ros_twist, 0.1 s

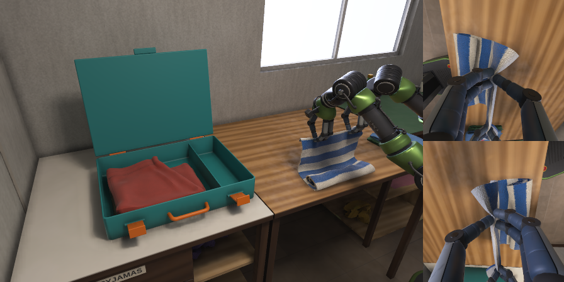R 580 110 153, 9 -2 -100, -95 30 -9, 0, tips 0 -8 142, 12 8 144, -12 8 144. L 630 269 153, 9 -3 -100, 95 -30 9, 0, tips 0 7 142, 12 -7 144, -12 -7 144. Base. Camera 183 1156 620, 67 -58 -46, -65 -76 -1

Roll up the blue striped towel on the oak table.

right_twist: {linear: {x: -0.100, y: 0.037, z: -0.001}, angular: {x: -0.05, y: -0.03, z: 0.01}}
right_gripper: {position: 0.000}
right_thumb: {thumb_x: 0.000, thumb_y: 0.000, thumb_z: 0.000}
right_index: {index_x: 0.000, index_y: 0.000, index_z: 0.000}
right_middle: {middle_x: 0.000, middle_y: 0.000, middle_z: 0.000}
left_twist: {linear: {x: -0.097, y: 0.037, z: 0.001}, angular: {x: -0.03, y: -0.11, z: 0.00}}
left_gripper: {position: 0.000}
left_thumb: {thumb_x: 0.000, thumb_y: 0.000, thumb_z: 0.000}
left_index: {index_x: 0.000, index_y: 0.000, index_z: 0.000}
left_middle: {middle_x: 0.000, middle_y: 0.000, middle_z: 0.000}
cmd_vel: {linear: {x: 0.000, y: 0.000}, angular: {z: 0.00}}
